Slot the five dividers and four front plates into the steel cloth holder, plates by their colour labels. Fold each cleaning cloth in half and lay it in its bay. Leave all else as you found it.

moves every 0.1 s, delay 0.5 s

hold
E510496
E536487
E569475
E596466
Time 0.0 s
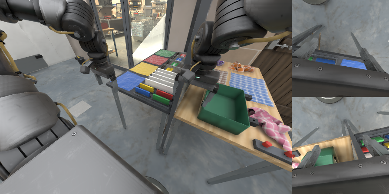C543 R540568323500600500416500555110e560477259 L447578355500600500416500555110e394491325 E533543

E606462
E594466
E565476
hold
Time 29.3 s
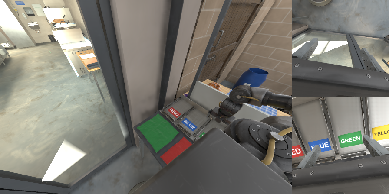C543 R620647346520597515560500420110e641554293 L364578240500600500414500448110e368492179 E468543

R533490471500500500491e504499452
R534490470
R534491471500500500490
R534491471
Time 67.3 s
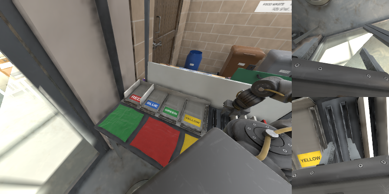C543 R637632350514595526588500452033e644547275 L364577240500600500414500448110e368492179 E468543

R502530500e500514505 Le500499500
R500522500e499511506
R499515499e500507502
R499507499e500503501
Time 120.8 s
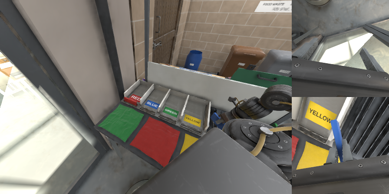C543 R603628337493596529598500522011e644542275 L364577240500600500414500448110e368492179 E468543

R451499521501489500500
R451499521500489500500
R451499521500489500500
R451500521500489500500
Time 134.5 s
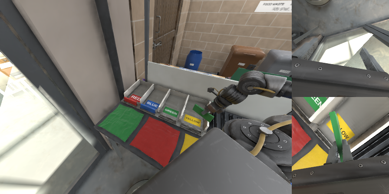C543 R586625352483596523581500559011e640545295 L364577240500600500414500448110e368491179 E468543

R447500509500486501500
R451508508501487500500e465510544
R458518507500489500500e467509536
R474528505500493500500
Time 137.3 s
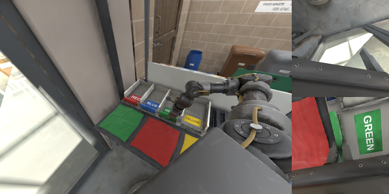C543 R540650360474596514549500587011e614563338 L364578240500600500414500448110e368492179 E468543

R500503500500500500523
hold
hold
hold
hold
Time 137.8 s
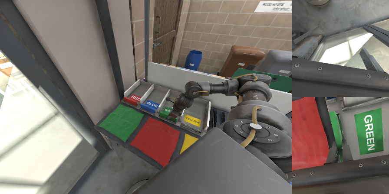C543 R540651360475596514549500587011e614563339 L364578240500600500414500448110e368492179 E468543

hold
hold
hold
R500493500
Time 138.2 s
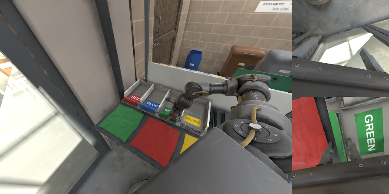C543 R540652360475596514549500587034e614563338 L364577240500600500414500448110e368492179 E468543

R500484500
R500473500
R501465499500501500500
R508460497500503500500
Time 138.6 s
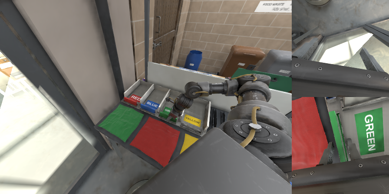C543 R540651360475596514549500587034e614563339 L364577240500600500414500448110e368492179 E468543

R517462494499505500500
R531476488499510499500
R544492482499514499500
R551501480499516500500
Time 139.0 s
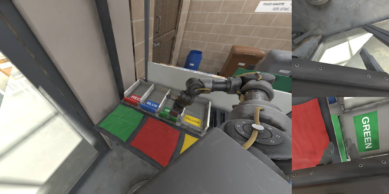C543 R540641360474596515549500587034e615560337 L364578240500600500414500448110e368492179 E468543

R552502480499516500500
R550501480499516500500e528486449
R549502479498516500500
R550502479498516500500
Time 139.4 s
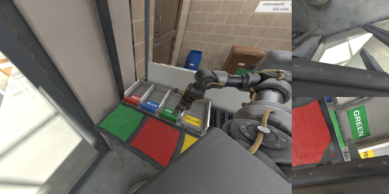C543 R552630355477596517561500580034e625553327 L364578240500600500414500448110e368492179 E468543

R551502479499516499500
R551501480499516499500e512488447
R551501480499516500500e508491447
R551502480499516500500e506492447
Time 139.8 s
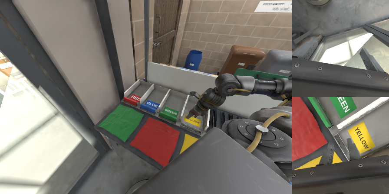C543 R573631347481596520578502563034e637547305 L364577240500600500414500448110e368492179 E468543

R551502479499516500500e502492451
R550502480499516499500e500493457
R551501480499517499500e498494459
R551501480499516499500e496495465
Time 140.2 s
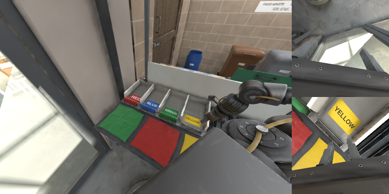C543 R595632338487597522590502543034e643541281 L364577240500600500414500448110e368492179 E468543

R551502479499516500500e495496469
R551502479499516500500e495496474
R551502479499516499500e496498477
R550501480499516499500e496500481
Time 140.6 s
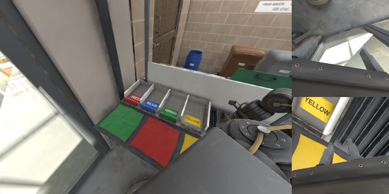C543 R617633329493597523598502520034e643538262 L364578240500600500414500448110e368492179 E468543

R551501479499517499500e496499485
R551502479499517499500e497501489
R550501479498516499500e499503494
R550502479498516500500e500503497
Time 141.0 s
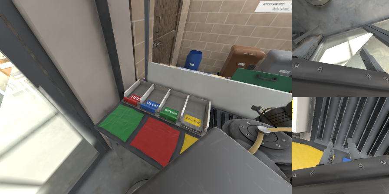C543 R638634320499597523600502496034e641537250 L364578240500600500414500448110e368492179 E468543

R550504479499516500500
R544512482499514499500
R535522485499511499500
R520531492499506499500
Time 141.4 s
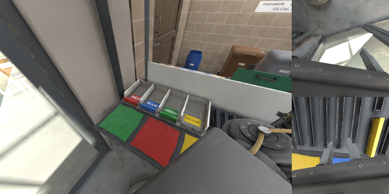C543 R660634311505598521596501472034e640537245 L364577240500600500414500448110e368492179 E468543

R507535498500502499500
R500529501
R499520501
R499511500
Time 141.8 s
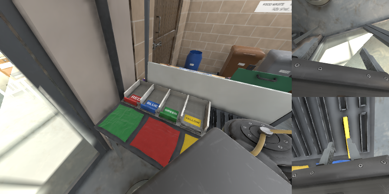C543 R679639303508598518588501453034e641542246 L364578240500600500414500448110e368492179 E468543

hold
hold
hold
R500499500500500500466
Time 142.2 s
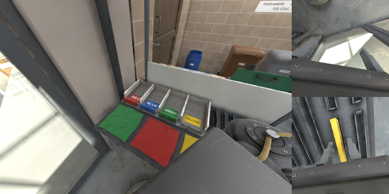C543 R680652302509598518587501451034e642550248 L364578240500600500414500448110e368492179 E468543

hold
hold
hold
hold
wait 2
